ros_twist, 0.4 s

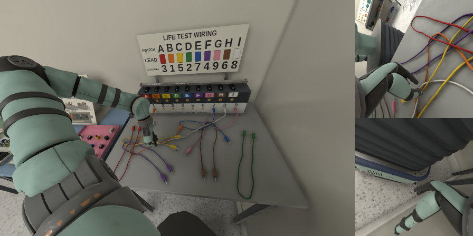R 57 -299 383, -21 -43 -88, 50 72 -47, 81, tips 13 -10 103, 18 89 104, 3 90 105. L 297 392 880, 40 -3 -92, 74 60 30, 5, tips 12 -26 104, 14 -52 106, 6 -37 62. Base. Head 41 37. Camera 137 58 1347, 51 52 -68, 65 -76 -10

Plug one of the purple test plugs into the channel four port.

right_twist: {linear: {x: 0.000, y: 0.000, z: 0.000}, angular: {x: 0.00, y: 0.00, z: 0.00}}
right_gripper: {position: 0.081}
right_thumb: {thumb_x: 0.000, thumb_y: 0.000, thumb_z: 0.000}
right_index: {index_x: 0.000, index_y: 0.000, index_z: 0.000}
right_middle: {middle_x: 0.000, middle_y: 0.000, middle_z: 0.000}
left_twist: {linear: {x: -0.003, y: -0.003, z: -0.005}, angular: {x: 0.12, y: -0.20, z: 0.08}}
left_gripper: {position: 0.005}
left_thumb: {thumb_x: 0.000, thumb_y: 0.000, thumb_z: 0.000}
left_index: {index_x: -0.002, index_y: 0.000, index_z: -0.002}
left_middle: {middle_x: 0.000, middle_y: 0.000, middle_z: 0.000}
cmd_vel: {linear: {x: 0.000, y: 0.000}, angular: {z: 0.000}}
head: {pan: 0.00, tilt: 0.00}
